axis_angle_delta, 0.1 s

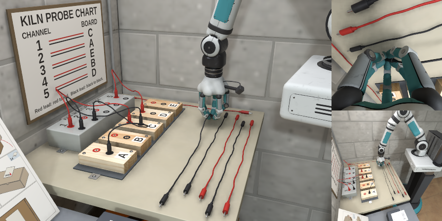R 453 -100 30, 1 -7 -100, 86 51 -3, 8, tips 0 -12 146, 13 -8 143, 7 13 144, -4 9 146, -12 -3 142. Base. Camera 34 858 468, 50 -78 -38, -84 -54 0

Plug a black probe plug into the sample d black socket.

position: 0.4 2.2 2.4; rotation: 0.42 0.13 0.90 8.3; gripper: 0.0; thumb: 0.0 1.3 -0.7; index: -0.9 0.8 -0.6; middle: -0.7 -1.3 -0.8; ring: 0.9 -1.6 -1.1; little: 0.8 0.0 -0.3
base: 0.0 0.0 0.0
